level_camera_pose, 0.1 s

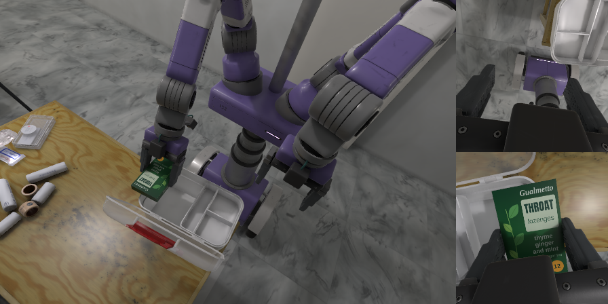R -78 534 345, -14 94 -31, -91 0 41, 75. L 196 398 250, 0 100 0, -86 0 51, 94. Camera 695, 15 76 63, 98 -20 0
R480634336486594469409500541075 L549600313500600500414500551094

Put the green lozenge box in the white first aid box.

R489634332486594469409500541072
